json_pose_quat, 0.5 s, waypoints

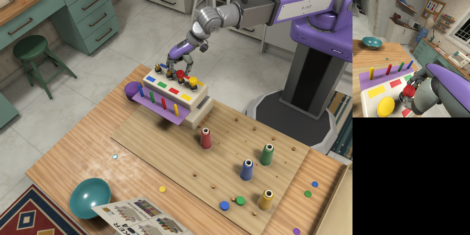R 704 -285 259, 14 10 -99, 60 -80 0, 27, tips 15 27 122, 24 69 123, 6 69 123, -8 28 65, -17 31 56. Base. Camera 1230 266 1037, -37 -45 -81, -65 75 -11
{"arm": {"position": [0.704, -0.285, 0.259], "rotation": [0.026, -0.946, -0.313, -0.080], "gripper": 0.027, "thumb": [0.015, 0.027, 0.122], "index": [0.024, 0.069, 0.123], "middle": [0.006, 0.069, 0.123], "ring": [-0.008, 0.028, 0.065], "little": [-0.017, 0.031, 0.056]}, "base": [0.000, 0.000, 0.000]}

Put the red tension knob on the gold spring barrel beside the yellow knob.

{"arm": {"position": [0.704, -0.285, 0.258], "rotation": [0.029, -0.946, -0.313, -0.077], "gripper": 0.040, "thumb": [0.015, 0.021, 0.122], "index": [0.024, 0.075, 0.123], "middle": [0.006, 0.076, 0.123], "ring": [-0.008, 0.027, 0.070], "little": [-0.017, 0.031, 0.064]}}
